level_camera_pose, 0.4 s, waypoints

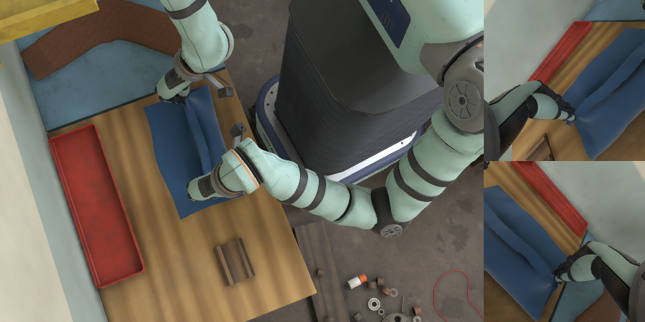R -122 1125 369, 12 99 4, -94 13 -31, 0, tips 12 34 106, 19 40 105, 2 42 106. L -60 1123 181, 13 99 4, 94 -14 31, 0, tips 13 -32 106, 18 -42 105, 4 -41 106. Base. Camera 1174, 0 98 21, 100 0 0
R469781342512599504406513469000t500500500i500500500m500500500 L485781295513599504594486531000t500500500i500500500m500500500 B500500500

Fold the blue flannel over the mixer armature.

R472789343510599503406510469000t501513496i499494497m501496498 L488788296510599503594489531000t500485496i499508497m500504498
